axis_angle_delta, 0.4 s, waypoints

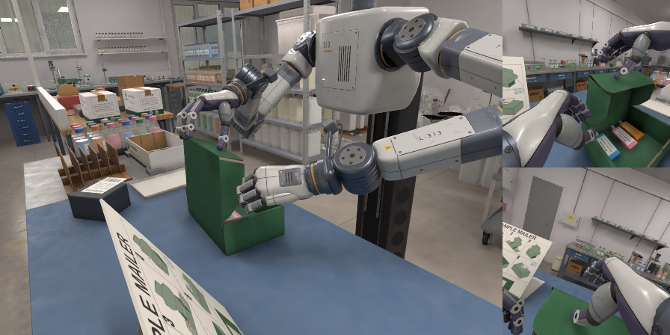R 577 118 258, 42 42 -81, 86 11 50, 64, tips 16 5 124, 21 84 126, 4 84 125, -13 84 122, -27 86 109. L 505 214 146, 18 -73 -67, -94 8 -34, 20, tips 15 -30 124, 21 -65 126, 4 -65 126, -12 -66 122, -27 -67 109. Base. Camera 743 761 428, -37 -86 -35, -91 41 -5

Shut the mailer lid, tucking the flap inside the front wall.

right position: 0.1 0.0 -0.4; rotation: 0.92 0.27 -0.29 0.4; gripper: 6.3; thumb: -0.1 0.2 0.1; index: 0.0 0.0 0.0; middle: 0.0 0.0 0.0; ring: 0.0 0.0 0.0; little: 0.0 -0.1 0.0
left position: -2.6 -2.5 -3.3; rotation: 0.34 -0.90 -0.29 6.2; gripper: 2.1; thumb: 0.0 0.0 0.0; index: 0.0 -0.1 0.0; middle: 0.0 -0.1 0.0; ring: 0.0 0.0 0.0; little: 0.0 0.0 0.0
base: 0.0 0.0 0.0
